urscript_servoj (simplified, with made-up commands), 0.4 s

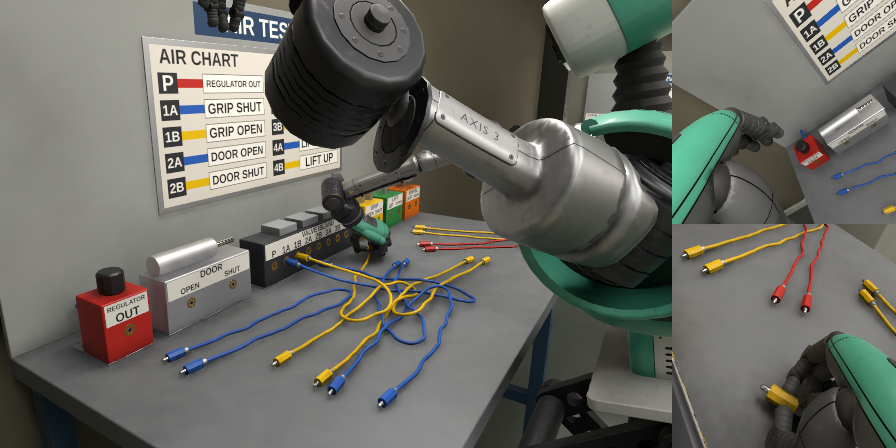R joints 103 16 -122 48 -93 103 -1, 617 -294 4, 26 -31 -91, -78 -62 -1, 2, tips 17 34 104, 19 57 107, 6 43 72, -10 40 64, -21 39 58. L joints 133 45 -61 85 84 -115 37, 470 239 487, 0 0 -100, -100 0 0, 96, tips 15 12 123, 21 -106 124, 4 -106 125, -13 -107 122, -28 -104 102. Torso joints 195. Base. Camera 39 727 404, 54 -80 -27, -83 -56 0
right: servoj([1.7965, 0.2773, -2.1218, 0.8437, -1.6217, 1.7933, -0.0158])
right: rq_move(251)
right: set_thumb([0.017, 0.034, 0.104])
right: set_index([0.019, 0.057, 0.107])
right: set_middle([0.006, 0.043, 0.072])
right: set_ring([-0.010, 0.040, 0.064])
right: set_little([-0.021, 0.039, 0.058])
left: servoj([2.3176, 0.7923, -1.0612, 1.4821, 1.4647, -2.0138, 0.6505])
left: rq_move(0)
left: set_thumb([0.015, 0.012, 0.123])
left: set_index([0.021, -0.106, 0.124])
left: set_middle([0.004, -0.106, 0.125])
left: set_ring([-0.013, -0.107, 0.122])
left: set_little([-0.028, -0.104, 0.102])
set_torso([0.195])
set_base([0.000, 0.000, 0.0000])

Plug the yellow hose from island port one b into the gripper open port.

right: servoj([1.8562, 0.3026, -2.1089, 0.8932, -1.6135, 1.8395, -0.0195])
right: rq_move(255)
right: set_thumb([0.018, 0.044, 0.102])
right: set_index([0.021, 0.046, 0.102])
right: set_middle([0.006, 0.044, 0.068])
right: set_ring([-0.010, 0.040, 0.061])
right: set_little([-0.021, 0.039, 0.054])
set_base([0.000, 0.000, -0.0001])
